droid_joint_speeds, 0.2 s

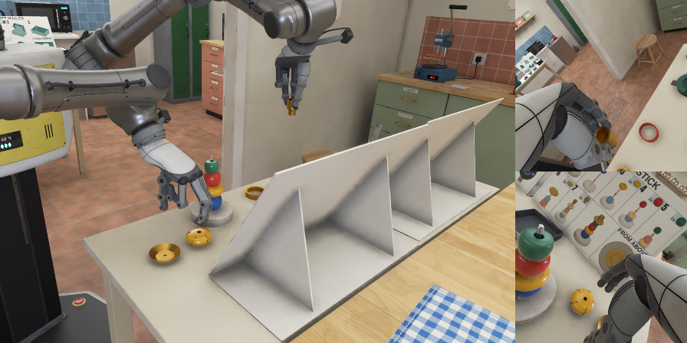R joints 97 36 -79 101 -117 82 -91, 588 40 75, 2 0 -100, 100 1 2, 77, tips 11 3 134, 26 96 136, 7 97 136, -11 44 70. L joints 128 45 -137 70 132 -107 157, 652 375 250, 1 0 -100, 72 -69 0, 20, tips 15 -29 134, 27 -64 136, 7 -65 135, -11 -47 60. Torso joints 637. Base. Camera 1055 -494 473, -45 80 -40, 86 51 5

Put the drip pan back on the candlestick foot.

[-0.20, 0.35, -0.12, 0.28, -0.19, -0.18, -0.01, 0.19, 0.000, 0.000, 0.000, 0.000, 0.005, 0.000, 0.000, 0.000, 0.000, 0.000, 0.000, 0.000, 0.00, 0.00, 0.00, 0.00, 0.00, 0.00, 0.00, 0.95, 0.000, 0.000, 0.000, 0.000, 0.000, 0.000, 0.000, 0.000, 0.000, 0.000, 0.000, 0.000, 0.000, 0.000, 0.000, 0.00]
